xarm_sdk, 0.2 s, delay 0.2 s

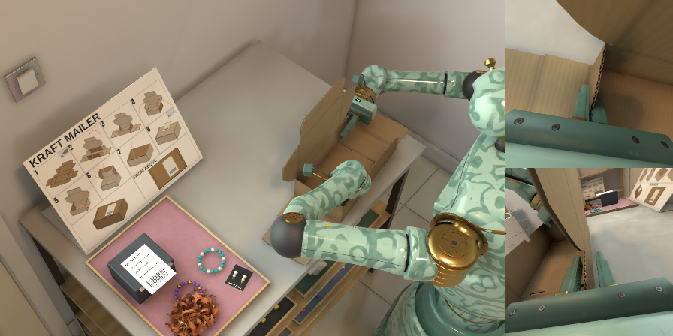R 530 -106 55, -1 99 -17, 100 0 0, 24. L 478 115 21, 49 0 -87, 1 -100 0, 3. Base. Camera 52 969 1463, 34 -48 -81, -81 -59 0
right.set_servo_cartesian([529.9, -106.4, 54.5, -178.5, -80.1, 88.8])
right.set_gripper_position(182)
left.set_servo_cartesian([477.7, 114.5, 20.9, 179.8, -29.1, 0.6])
left.set_gripper_position(20)
base.move(0.0, 0.0, 0.0)

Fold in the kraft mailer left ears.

right.set_servo_cartesian([529.1, -135.3, 47.2, -179.4, -74.3, 89.6])
right.set_gripper_position(275)
left.set_servo_cartesian([477.9, 114.6, 15.3, 179.6, -30.0, 0.4])
left.set_gripper_position(0)
